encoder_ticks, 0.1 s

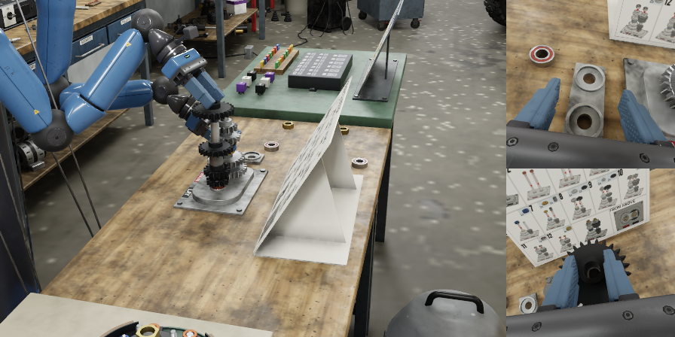R joints -43 19 119 -37 -102 -146, 530 21 251, 72 -14 -68, -19 -98 0, 34. L joints 9 -20 118 12 -43 165, 493 248 55, 83 -2 -56, -2 -100 0, 74. Torso joints 683. Base. Camera 1013 -1299 734, -26 87 -43, 96 28 -2
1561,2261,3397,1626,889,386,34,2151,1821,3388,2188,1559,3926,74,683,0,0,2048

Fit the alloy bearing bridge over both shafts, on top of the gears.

1560,2253,3393,1625,900,393,24,2142,1843,3338,2179,1589,3937,74,684,0,0,2048
